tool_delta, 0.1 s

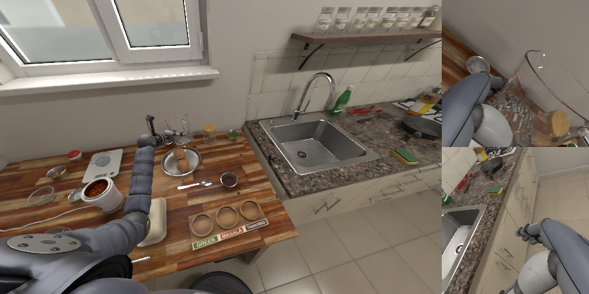R 576 364 66, -27 58 77, 96 18 20, 96, tips 15 -12 123, 21 106 124, 4 106 125, -13 107 122, -28 104 102. L -226 506 633, 75 35 56, 66 -38 -65, 96, tips 15 13 122, 21 -109 123, 4 -104 126, -13 -102 122, -28 -101 104. Base. Head 16 44. Camera 677, 0 69 72, 100 0 0

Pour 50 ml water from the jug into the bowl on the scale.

R500500500 L508536541490497512494t504454503i499531506m500513501r500500500l500500500 B500500500
